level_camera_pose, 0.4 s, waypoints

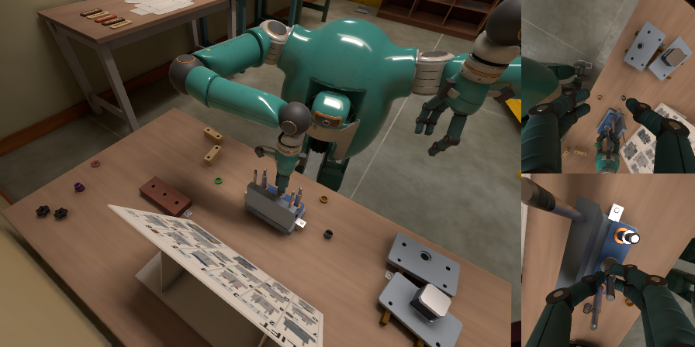R 92 570 452, 0 100 0, 17 0 99, 5, tips 0 -12 144, 12 11 146, -12 10 146. L 390 350 423, 0 100 1, -14 1 -99, 50, tips 0 34 146, 12 -33 147, -12 -33 146. Base. Camera 682, 4 75 66, 100 -6 0
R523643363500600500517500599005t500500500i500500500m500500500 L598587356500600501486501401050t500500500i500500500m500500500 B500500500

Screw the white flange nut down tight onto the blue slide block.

R522644363499600500582501557000t500512494i500490496m500491497 L597587356500600501486501401050t500499500m500501500
